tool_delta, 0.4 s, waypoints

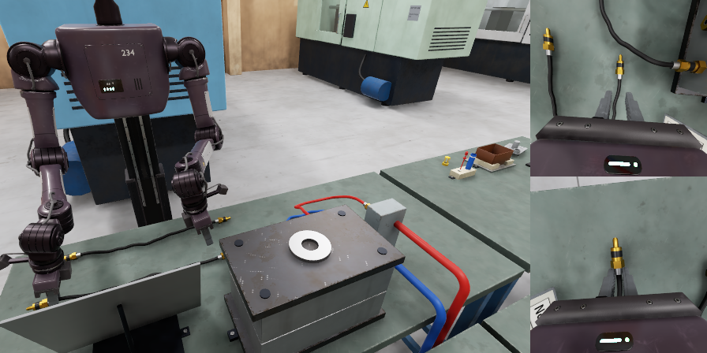R -551 686 512, -17 98 -7, -41 0 91, 13. L -168 620 685, 16 98 8, 41 0 -91, 24. Base. Camera 1586, 1 51 86, 100 -1 0

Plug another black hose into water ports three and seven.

R528501505500500500487 L500500500 B500500500
